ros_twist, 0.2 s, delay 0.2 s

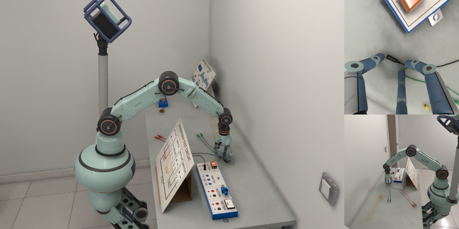R 572 -72 26, 0 0 -100, -38 92 0, 40, tips 0 -50 147, 15 9 147, -15 8 147. Base. Camera 150 -1453 1054, 9 88 -47, 99 -13 -4

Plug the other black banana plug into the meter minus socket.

twist: {linear: {x: 0.002, y: 0.001, z: -0.012}, angular: {x: 0.00, y: 0.00, z: 0.00}}
gripper: {position: 0.040}
thumb: {thumb_x: 0.000, thumb_y: 0.000, thumb_z: 0.000}
index: {index_x: 0.000, index_y: 0.000, index_z: 0.000}
middle: {middle_x: 0.000, middle_y: 0.000, middle_z: 0.000}
cmd_vel: {linear: {x: 0.000, y: 0.000}, angular: {z: 0.00}}
